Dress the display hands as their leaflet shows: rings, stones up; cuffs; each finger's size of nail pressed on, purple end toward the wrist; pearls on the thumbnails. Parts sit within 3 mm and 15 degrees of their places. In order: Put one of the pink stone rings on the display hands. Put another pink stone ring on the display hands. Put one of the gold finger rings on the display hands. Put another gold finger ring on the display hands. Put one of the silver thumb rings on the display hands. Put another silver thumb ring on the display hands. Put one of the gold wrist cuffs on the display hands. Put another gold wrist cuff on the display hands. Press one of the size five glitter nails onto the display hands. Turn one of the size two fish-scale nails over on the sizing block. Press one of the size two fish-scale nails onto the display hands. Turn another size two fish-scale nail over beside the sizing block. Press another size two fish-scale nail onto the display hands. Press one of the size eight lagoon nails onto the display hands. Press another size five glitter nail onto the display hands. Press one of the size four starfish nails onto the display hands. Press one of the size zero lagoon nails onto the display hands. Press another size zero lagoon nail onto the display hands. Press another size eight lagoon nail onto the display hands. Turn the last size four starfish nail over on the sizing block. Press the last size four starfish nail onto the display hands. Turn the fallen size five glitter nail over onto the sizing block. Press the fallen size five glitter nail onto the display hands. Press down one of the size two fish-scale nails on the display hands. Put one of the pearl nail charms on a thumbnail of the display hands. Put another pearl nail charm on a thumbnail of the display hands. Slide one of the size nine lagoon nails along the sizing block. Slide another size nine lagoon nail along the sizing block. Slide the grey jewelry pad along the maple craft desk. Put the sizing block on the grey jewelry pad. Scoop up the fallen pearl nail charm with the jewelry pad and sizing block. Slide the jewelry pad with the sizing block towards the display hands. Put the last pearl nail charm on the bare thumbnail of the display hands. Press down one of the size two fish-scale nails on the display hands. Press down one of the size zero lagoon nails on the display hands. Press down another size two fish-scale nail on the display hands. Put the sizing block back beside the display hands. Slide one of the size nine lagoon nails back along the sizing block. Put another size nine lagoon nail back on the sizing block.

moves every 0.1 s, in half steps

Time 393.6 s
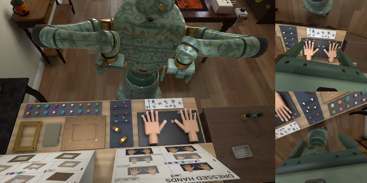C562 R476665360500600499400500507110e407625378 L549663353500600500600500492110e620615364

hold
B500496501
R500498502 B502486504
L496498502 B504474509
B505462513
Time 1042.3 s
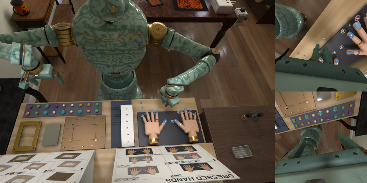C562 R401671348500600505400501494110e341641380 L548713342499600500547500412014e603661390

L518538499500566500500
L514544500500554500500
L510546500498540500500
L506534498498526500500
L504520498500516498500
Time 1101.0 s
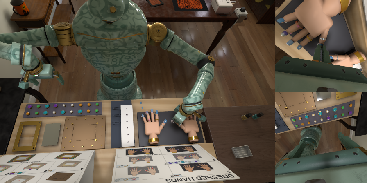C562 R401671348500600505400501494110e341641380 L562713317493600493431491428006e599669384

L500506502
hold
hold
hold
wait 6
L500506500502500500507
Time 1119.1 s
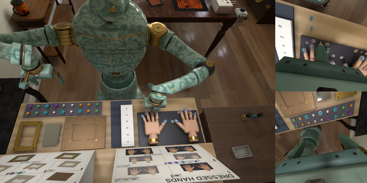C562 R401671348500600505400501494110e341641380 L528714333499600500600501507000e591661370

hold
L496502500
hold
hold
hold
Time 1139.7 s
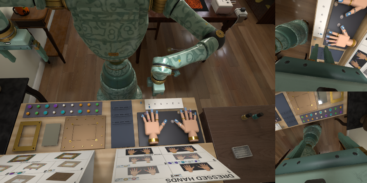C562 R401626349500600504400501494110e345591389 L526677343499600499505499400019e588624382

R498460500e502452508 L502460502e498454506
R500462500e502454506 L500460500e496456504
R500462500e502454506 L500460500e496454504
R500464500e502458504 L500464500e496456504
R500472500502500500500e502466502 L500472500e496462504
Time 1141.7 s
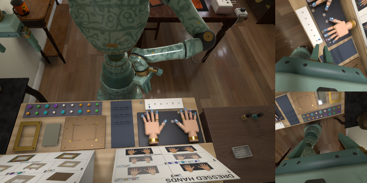C562 R401613348500600505400501494110e346575391 L520688349529591470438493422015e575622378

L481566519477554469500
L482564517471554471500
L486564514463552473500
L488564512457548477500
L490560510453544481500
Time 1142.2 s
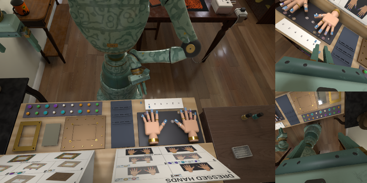C562 R401613348500600505400501494110e346575391 L515706352527566430408495461015e566637381

L492558508452544483500
R500500500 L492556508452542485500e477556539
L492548508456536487500e487558550
L496540508464530489500e491548546
L498528506476522493500e493530532
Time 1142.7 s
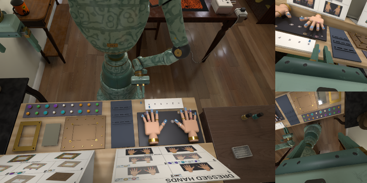C562 R401613348500600505400501494110e346575391 L513719354505531405400499494015e560651391

L500516502486512496500e495516518
L500508500494506498500e498508508
hold
hold
L502498500
hold
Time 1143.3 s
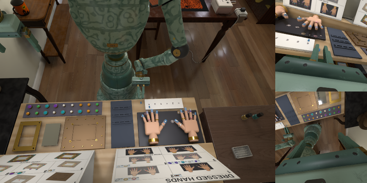C562 R401613348500600505400501494110e346575391 L513721354502527404400500498015e560654393

hold
L502504494
L502510488
L502514484e496506506
L502516484498500500500e496508510
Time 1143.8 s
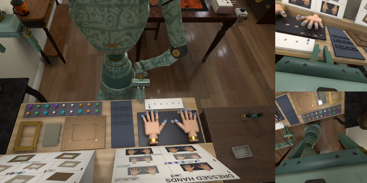C562 R401613348500600505400501494110e346575391 L514723351502526404400500498015e559654394

L502514488e496508508
L502512494e498506508
hold
hold
hold
L500502502
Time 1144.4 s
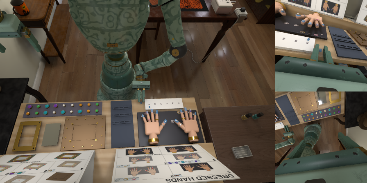C562 R401613348500600505400501494110e346575391 L514725350502526403400500498015e558656395

L500504500
L500504500
L500504500e502504506
L500504502e504504508
hold
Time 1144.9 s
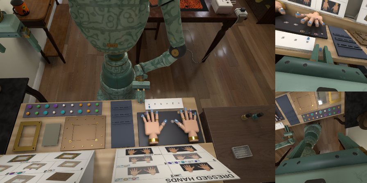C562 R401613348500600505400501494110e346575391 L514726350502526403400500498015e558657396

L500500502502500500500
hold
hold
L500502502
L500504502
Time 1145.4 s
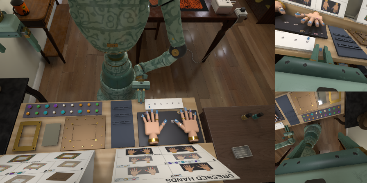C562 R401613348500600505400501494110e346575391 L514726350502526403400500498015e558656396

hold
hold
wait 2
L502504500502500500494
hold
hold
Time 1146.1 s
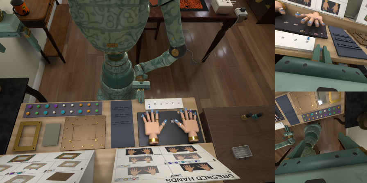C562 R401613348500600505400501494110e346575391 L514726350502525403400500498009e558657396

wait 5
L502502500502500500503
hold
L500502500502500500497
hold
hold
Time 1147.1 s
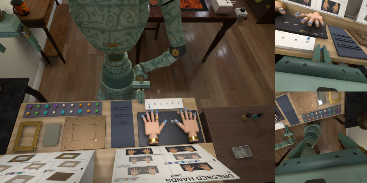C562 R401613348500600505400501494110e346575391 L514726350502526403400500498007e559656396

hold
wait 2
L500492498
L500480498500500502500
L502468496500496510500
L504466498505492522500
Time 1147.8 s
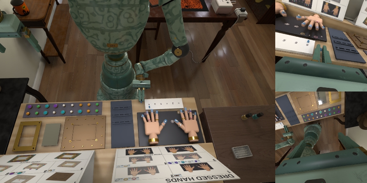C562 R401613348500600505400501494110e346575391 L514722349502527404400494496008e561655396

L508474498507486546500
L510486500510478568500e532486509
L512492502512474578500e530488515
L512492502512470578500e533490519
L512494504512468578500e531494521
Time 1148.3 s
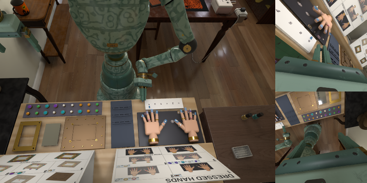C562 R401613348500600505400501494110e346575391 L517718350503538408428437472008e570651399

L510496504512466578500e529494523
L510496502512464576500e527494523
L512496502512462574500e525496525
L512498502510460574500e523496525
L510498504510460572500e521496525
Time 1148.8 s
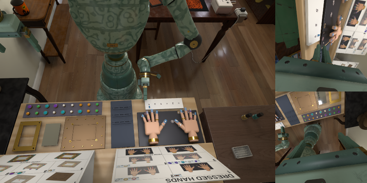C562 R401613348500600505400501494110e346575391 L520717350503550413500413450008e577650406

L510500504512458572500e519498525
L510500502512454572500e517498526
L512500502512452568500e515500526
L510502504512452568500e513500526
L510502504510450568500e511500526
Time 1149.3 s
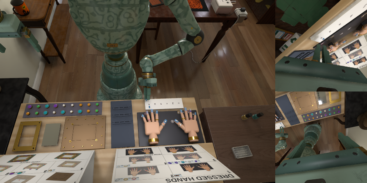C562 R401613348500600505400501494110e346575391 L523718351503561421572444459008e582649413

L510502502510448564500e509502524
L512504502512446562500
L510504502512448560500
L508508502509456550500
L506512502507466538500
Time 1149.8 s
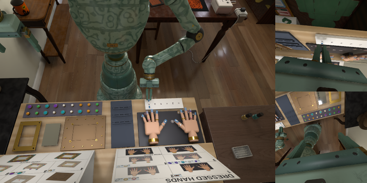C562 R401613348500600505400501494110e346575391 L525719351502570429600495498008e583651419

L504516502505480522500
L500516502
L500512502
hold
hold
hold
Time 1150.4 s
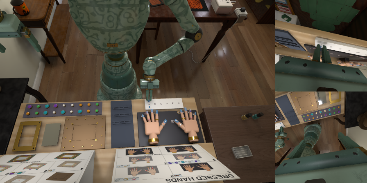C562 R401613348500600505400501494110e346575391 L526722351502571430600501504008e582652421

L500500500
L500504500
L500506500
L502508500e498500494
L502508500e498500494
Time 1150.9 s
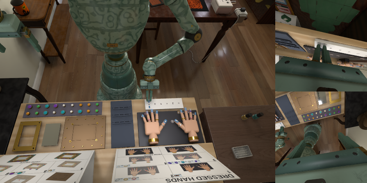C562 R401613348500600505400501494110e346575391 L526724351502571430600501504008e582652420

L500506498e498502498
L500502500e498502500
L500500502498500500506e498500500
hold
hold
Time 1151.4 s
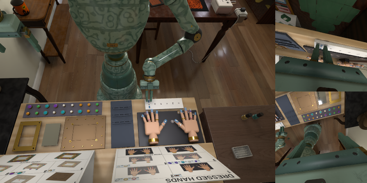C562 R401613348500600505400501494110e346575391 L526724351502570429600501504014e582652420

hold
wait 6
L500490502
L502478502502500500500
L506464498506500500500
L514452494512498500500
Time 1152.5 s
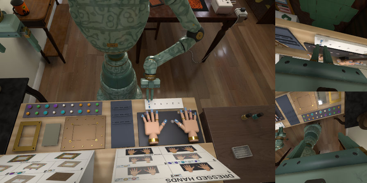C562 R401613348500600505400501494110e346575391 L527719351502573431600501504014e584650420

L528436487524498499500
L542426483534498501500e543436463
L551424475540498503500
L561430466544498501500
L567444456540498501500
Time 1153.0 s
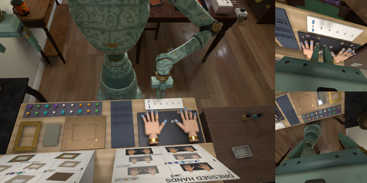C562 R401613348500600505400501494110e346575391 L540700345502591459600500505014e594634411

L567462450534496503500
L559476454528496503500
L547484463520498501500
L531490475512500500500
L518494485508500500500
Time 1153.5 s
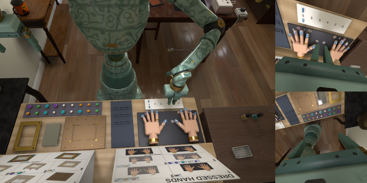C562 R401613348500600505400501494110e346575391 L552695335501597478600501507014e594627404

L508496494
hold
hold
hold
L506496510502500500540
L515490522504500500540
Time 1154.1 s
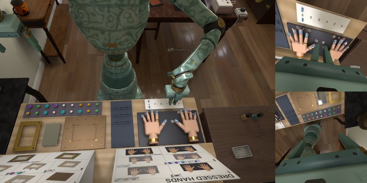C562 R401613348500600505400501494110e346575391 L553694335500598479600501507018e595626404

L527480539508500500540
L538470555510500502540
L546464567512500502540
L550462575514500502523
L550462577516500502500
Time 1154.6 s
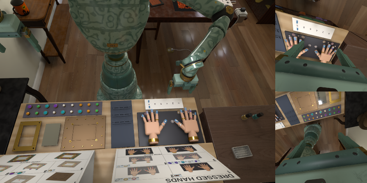C562 R401613348500600505400501494110e346575391 L564686350500599488600501507110e603616415

L548464573516500500500
L542470561514500500500
L531476549510498502500
L521484533508498502500
L515490520
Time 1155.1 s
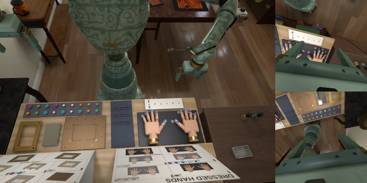C562 R401613348500600505400501494110e346575391 L573679365499600498600501508110e607605427

hold
L502498504
L500500502
hold
hold
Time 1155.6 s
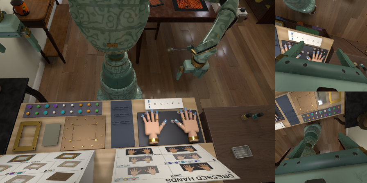C562 R401613348500600505400501494110e346575391 L574679366499600499600501508110e608604428

hold
hold
hold
hold
hold
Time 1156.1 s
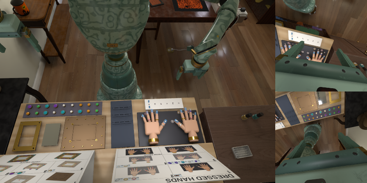C562 R401613348500600505400501494110e346575391 L574679366499600499600501508110e608604428

done
